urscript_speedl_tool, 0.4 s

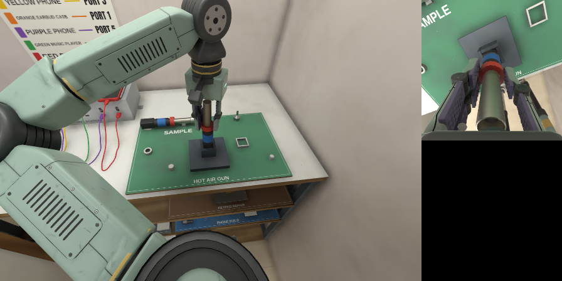R -8 325 364, 0 100 0, 95 0 -30, 34. Camera 1300, 0 74 67, 100 0 0

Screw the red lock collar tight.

speedl(in_tool([0.000, 0.001, 0.001, 0.00, 0.00, 0.79]), a=5)
rq_move(157)
